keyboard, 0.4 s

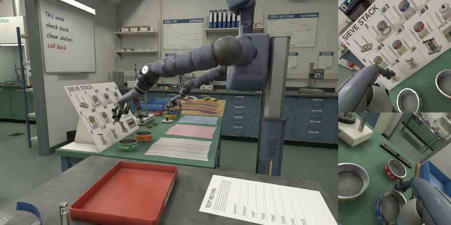R 44 298 1693, 0 100 0, -97 0 26, 70, tips 15 5 125, 24 90 126, 6 91 125, -10 42 56, -22 42 51. L -166 203 951, 0 100 -1, 97 -1 -26, 96, tips 15 9 124, 23 -103 125, 6 -104 125, -10 -40 66, -21 -39 59. Base. Camera 1150, 0 18 98, 100 -1 0

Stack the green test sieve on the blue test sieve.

R> x15 L> a3 f28 s13
